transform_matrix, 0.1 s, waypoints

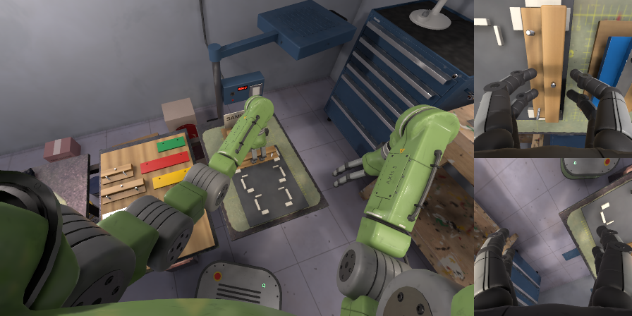R 434 -311 204, 0 0 -100, 0 100 0, 126, tips 18 -74 147, 18 74 147, -18 74 147, -18 -74 147. L 593 24 40, 0 0 -100, 88 47 0, 49, tips 19 33 147, 18 -32 147, -18 -32 147, -18 31 147. Base. Camera 102 10 781, 52 9 -85, 17 -99 0
right matrix: -1.000 0.000 -0.002 0.434 0.000 1.000 0.000 -0.311 0.002 0.000 -1.000 0.204; gripper: 0.126; thumb: 0.018 -0.074 0.147; index: 0.018 0.074 0.147; middle: -0.018 0.074 0.147; ring: -0.018 -0.074 0.147
left matrix: -0.469 0.883 0.001 0.593 0.883 0.469 -0.002 0.024 -0.002 0.000 -1.000 0.040; gripper: 0.049; thumb: 0.019 0.033 0.147; index: 0.018 -0.032 0.147; middle: -0.018 -0.032 0.147; ring: -0.018 0.031 0.147
base: 0.000 0.000 0.000

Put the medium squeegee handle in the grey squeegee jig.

right matrix: -1.000 0.000 -0.001 0.433 0.000 1.000 0.000 -0.311 0.001 0.000 -1.000 0.204
left matrix: -0.470 0.883 0.003 0.593 0.883 0.470 -0.003 0.026 -0.005 0.001 -1.000 0.055; gripper: 0.058; thumb: 0.019 0.037 0.147; index: 0.018 -0.037 0.147; middle: -0.018 -0.037 0.147; ring: -0.018 0.036 0.147
